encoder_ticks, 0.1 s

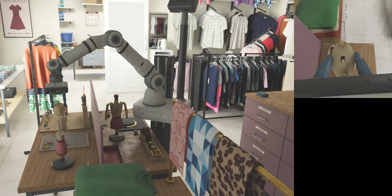R joints 42 41 78 43 64 75, 632 -329 353, 45 41 -79, 67 -74 0, 51. Torso joints 607. Base. Camera 1666 557 786, -89 -34 -29, -36 93 2
2524,2511,2939,2533,2777,2906,51,607,0,0,2048

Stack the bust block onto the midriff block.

2521,2521,2933,2541,2770,2904,41,608,0,0,2048
